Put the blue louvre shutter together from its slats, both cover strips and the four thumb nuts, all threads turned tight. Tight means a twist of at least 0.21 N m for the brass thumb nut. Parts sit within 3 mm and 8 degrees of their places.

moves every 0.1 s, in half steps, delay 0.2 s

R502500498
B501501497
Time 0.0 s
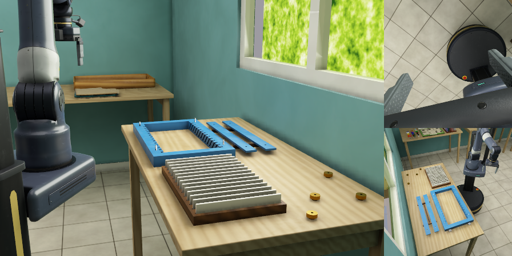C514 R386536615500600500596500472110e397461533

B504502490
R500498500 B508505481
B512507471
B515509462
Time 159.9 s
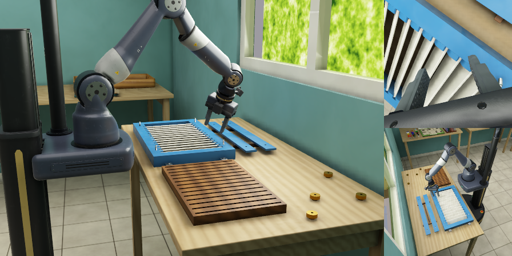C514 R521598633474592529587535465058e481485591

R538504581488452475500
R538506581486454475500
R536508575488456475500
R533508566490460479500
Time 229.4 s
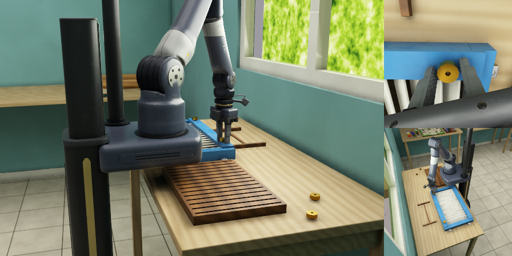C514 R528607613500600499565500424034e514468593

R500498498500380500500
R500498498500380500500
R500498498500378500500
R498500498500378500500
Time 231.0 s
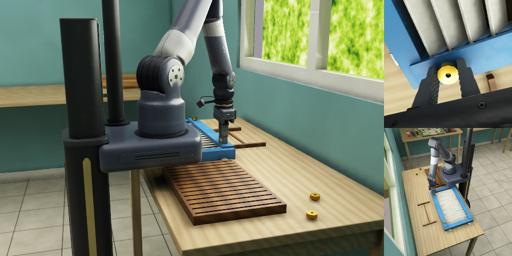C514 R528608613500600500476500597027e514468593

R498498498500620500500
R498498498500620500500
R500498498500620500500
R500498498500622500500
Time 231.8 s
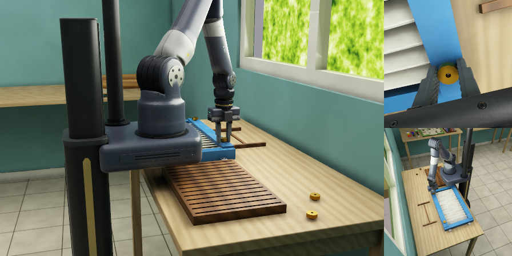C514 R528608614500600499598501522027e514468594

R498498498500622500500
R498498496500620500500
R498498496500618500500
R498498496500620500500
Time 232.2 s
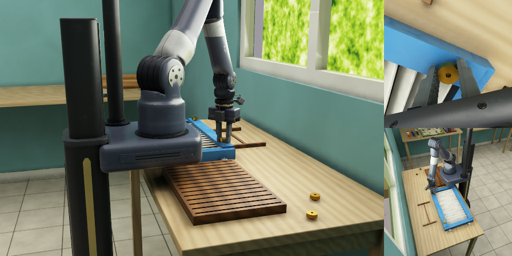C514 R529608613499600499584500446027e514468593

R498498496500620500500
R498498496500622500500
R498498498500622500500
R498498498500620500500
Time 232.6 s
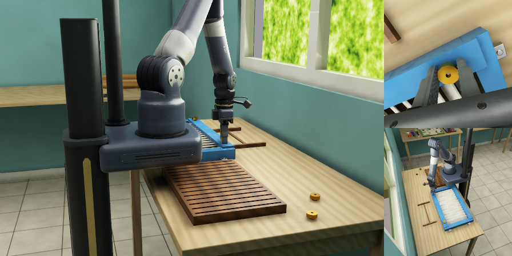C514 R529608613500600500500500400027e514468593

R498498498500618500500
R498498498500620500500
R498498498500620500500
R498498498500620500500
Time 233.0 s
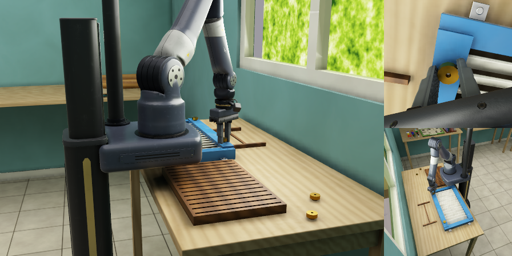C514 R529608613500600500421500438027e514468593

R498498498500622500500
R498498498500610500510
R498498498500570500507
R498498498500528500500
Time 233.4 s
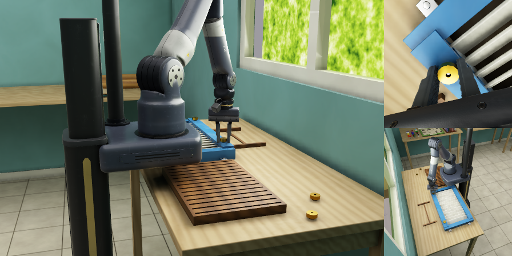C514 R528608613500600500401500511027e514468593

hold
R500498498500492500500
R500498500500448500500
R502498500500404500500
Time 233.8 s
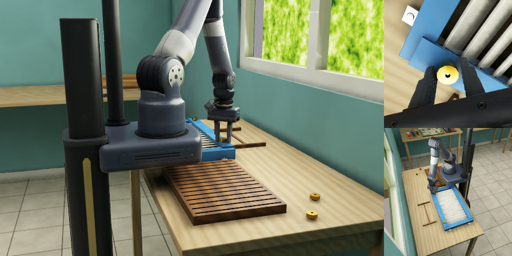C514 R528608613500600499409500542034e514468593

R502500498500384500500
R500500498500382500500
R500500498500380500500
R500498498500380500500
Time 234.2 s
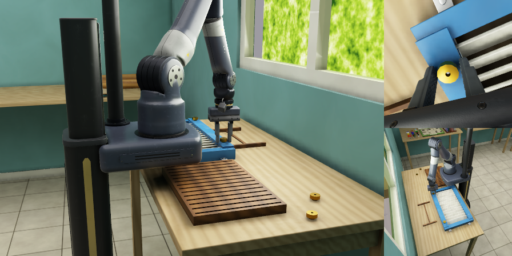C514 R528607613500600499401500485034e514468593

R500498498500380500500
R500498500500380500500
R500500500500380500500
R500500498500380502500
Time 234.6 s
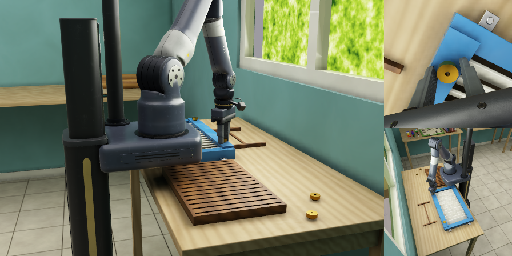C514 R528607613500600499460499408034e514468593

R498500498500378502500
R498498498500380500500
R498498498500380500500
R500498498500378500500
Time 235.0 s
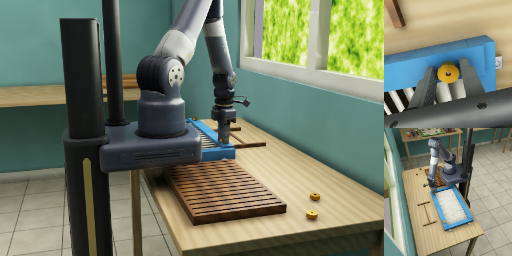C514 R528608613500600500546500411034e514468593

R500500498500378500500
R500500498500378500500
R500498498500380500500
R500498498500380500500
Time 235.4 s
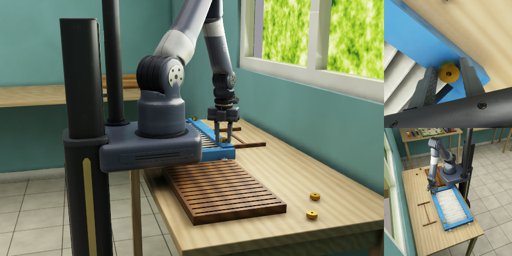C514 R528608613500600499598500481034e514468593

R500500498500380500500
R500500498500386500483
R500498498500428500500
hold
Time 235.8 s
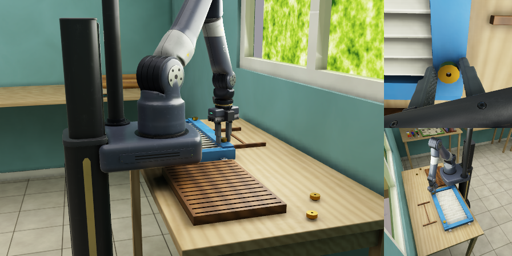C514 R528608613500600499576501565034e514468593

hold
hold
hold
R500498498502550500500
R500498498502600500500
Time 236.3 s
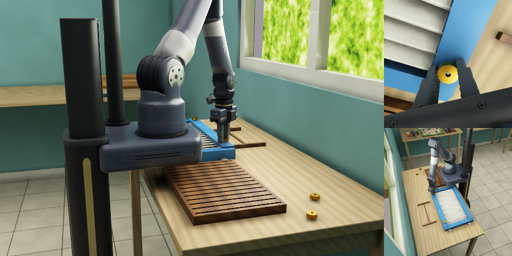C514 R528608613500600499561501579026e514468593

R500498498500618500500
R500498498500618500500
R500498498500620500500
R500498498500620500500
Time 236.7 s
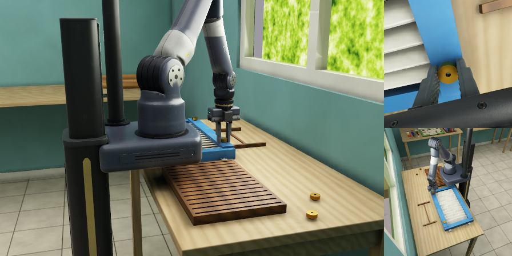C514 R528608613500600500598500522026e514468593

R498498498500622500500
R498498498500622500500
R500498498500620500500
R500498498500620500500
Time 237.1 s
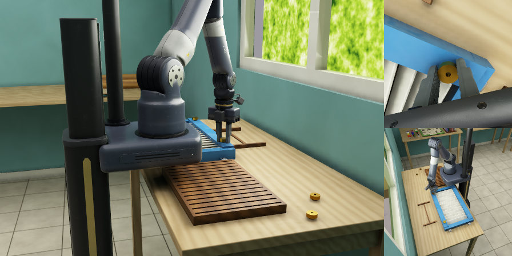C514 R528608613500600499584500446026e514468593

R500498498500620500500
R500498498500622500500
R500498498500620500500
R500498498500620500500
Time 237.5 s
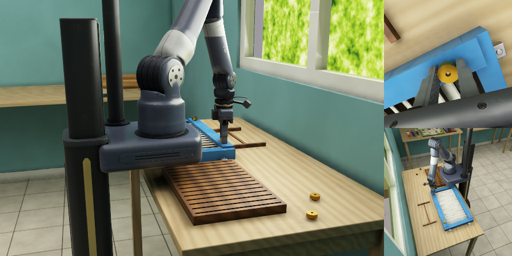C514 R528608613500600499500499400026e514468593

R500498498500620500500
R500498498500622500500
R498498498500622500500
R498498496500620500500
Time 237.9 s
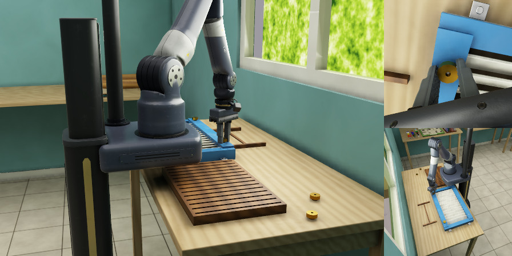C514 R528608613499600500422499438026e514468593

R498498496500620500500
R498498496500612500510
R498498496500572500509
hold
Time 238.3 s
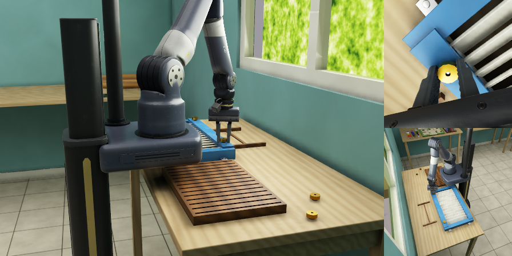C514 R528608613500600500402500522026e514468593

hold
hold
hold
hold
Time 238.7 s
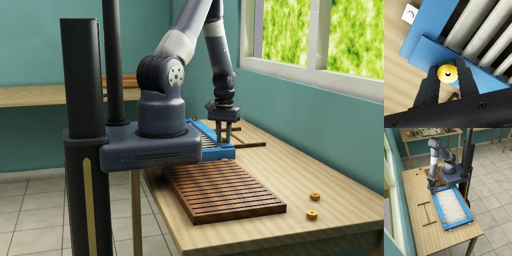C514 R528608613500600500409500542026e514468593

hold
R500498498500492500500
R500498498500454500500
R500500500500412500500
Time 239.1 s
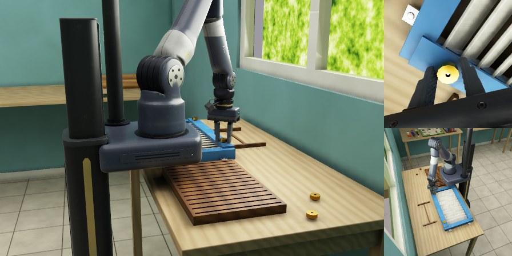C514 R528608613500600500409500541035e514468593

R500500500500392500500
R500498498500384500500
R500498498500386500500
R500500498500386500500
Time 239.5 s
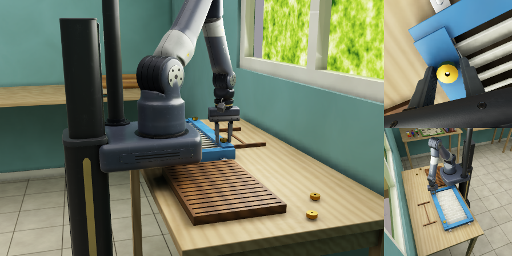C514 R528608613500600499402499478035e514468593

R500500498500386500500
R500498498500386500500
R500498500500386500500
R500498500500386500500
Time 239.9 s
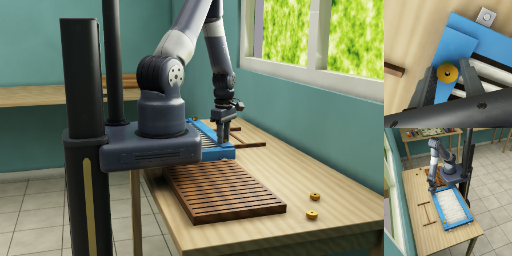C514 R528608613500600499452499412035e514468593

R500500498500388500500
R500500498500386500500
R500500498500386500500
R500498498500386500500
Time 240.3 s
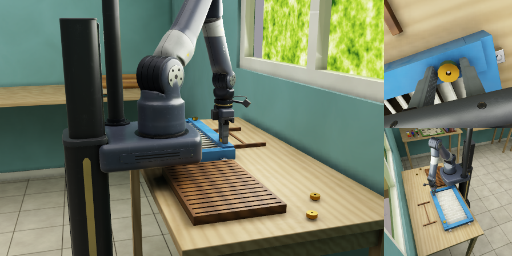C514 R528607613500600499524499403035e514468593

R500498498500386500500
R500498498500388500500
R500500498500386500500
R500500498500386500500
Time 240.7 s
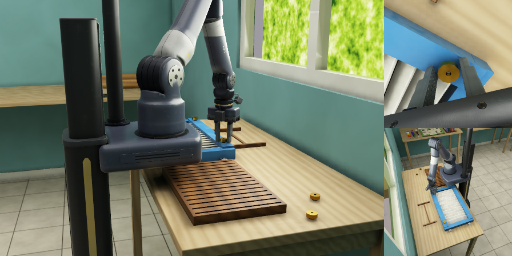C514 R528607613500600500589500454035e514468593

R500498498500386500500
R498498498500386500500
R498498498500386500500
R500500498500386500500
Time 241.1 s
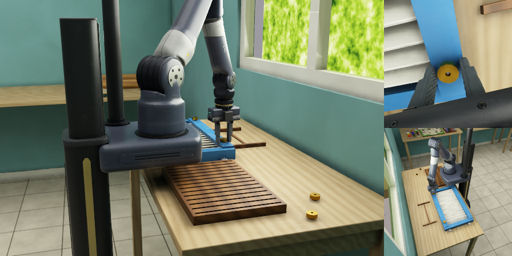C514 R528607613500600500589500546035e514468593

R502500498500386500500
R500500498500394500483
R500498498500434500500
hold
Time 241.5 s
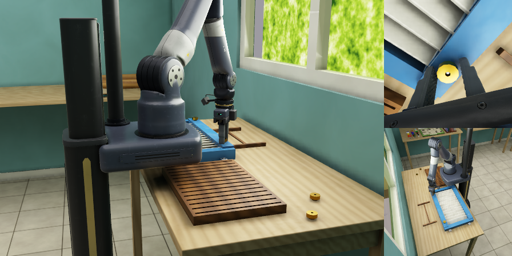C514 R528608613499600500534501594035e514468593

R500498498
hold
hold
R500498498500548498500
R500498498500594498500
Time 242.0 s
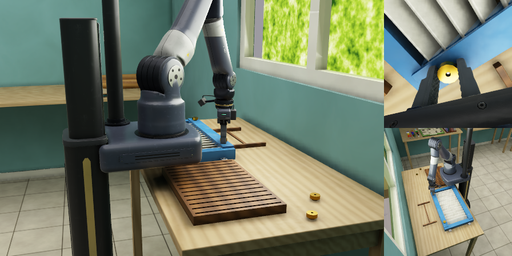C514 R528608613499600499506501600027e514468593

R500498498500614500500
R500498498502616500500
R500498498502616500500
R500498498500616500500
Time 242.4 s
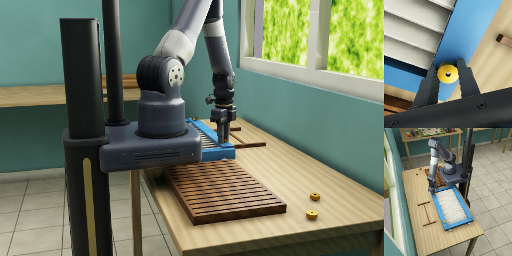C514 R528608613500600499566501575027e514468593

R500498498500614500500
R500498498500614500500
R500498498500616500500
R500498498500616500500
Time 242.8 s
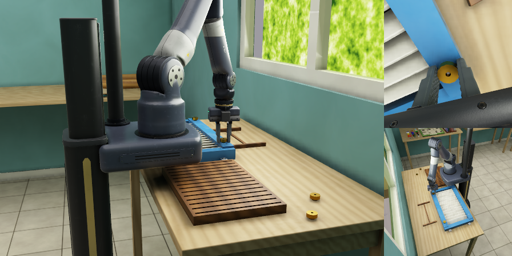C514 R528608613500600499600500500027e514468593

R498498498500616500500
R498498498500614500500
R498498498500616500500
R498498498500614500500
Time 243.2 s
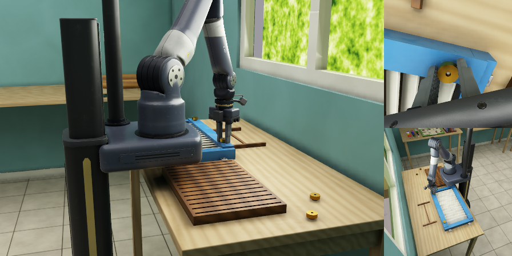C514 R529608613500600499565500424027e514468593

R498498498500614500500
R498498498500616500500
R498498498500616500500
R498498498500616500500
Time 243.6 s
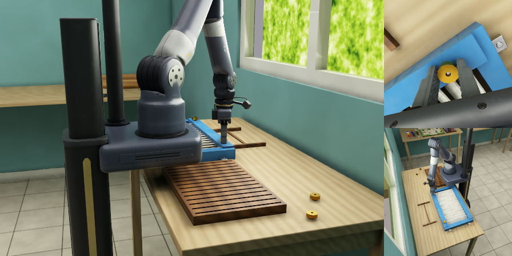C514 R529608613499600499486499401027e514468593

R498498498500614500500
R498498498500608500500
R500498498500568500500
R500498498500528500500
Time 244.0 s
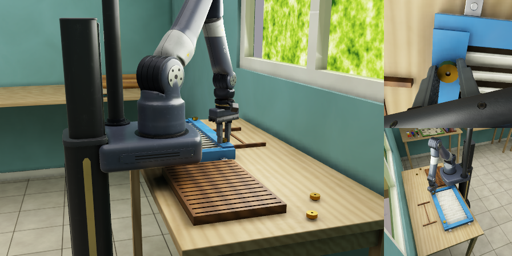C514 R528608613500600500416500445026e514468593

hold
hold
R500498498500526500500
R500498498500548500500
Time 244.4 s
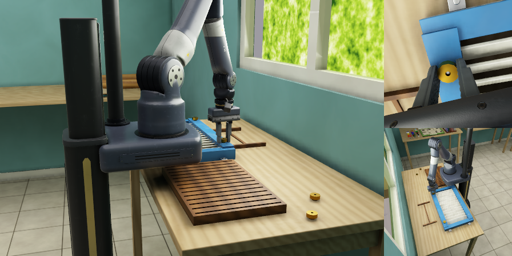C514 R528608613500600500407499463026e514468593

R500498498500538500500
hold
hold
R500498498500502500510
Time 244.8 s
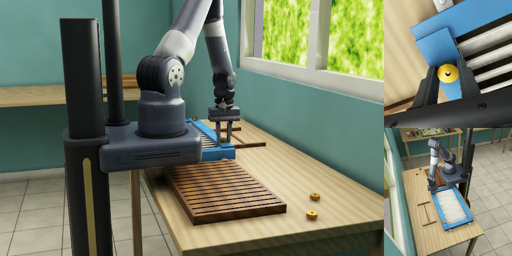C514 R528608613499600499401499485027e514468593

R500498498500500500509
hold
hold
hold
